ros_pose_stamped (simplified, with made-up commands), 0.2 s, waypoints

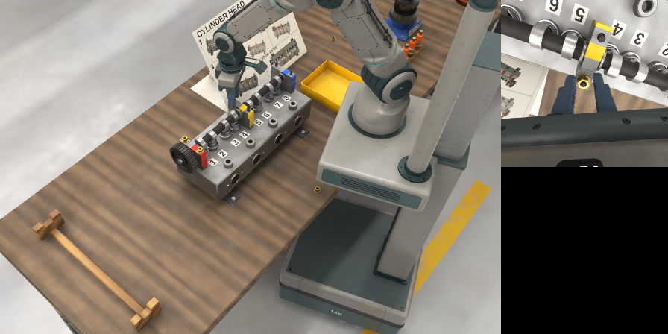R 467 93 201, -1 -1 -100, -9 100 0, 23. Base. Camera 25 1101 1312, 22 -57 -80, -93 -36 0
pose: {position: {x: 0.4667, y: 0.0926, z: 0.2013}, orientation: {x: 0.044, y: -0.999, z: 0.003, w: 0.006}}
gripper: {position: 0.0226}
base: {forward: 0.0000, left: 0.0000, turn_left: 0.000}

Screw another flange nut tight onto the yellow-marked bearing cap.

pose: {position: {x: 0.4676, y: 0.0919, z: 0.2011}, orientation: {x: 0.044, y: -0.999, z: 0.002, w: 0.005}}
gripper: {position: 0.0276}
base: {forward: 0.0001, left: 0.0000, turn_left: 0.000}
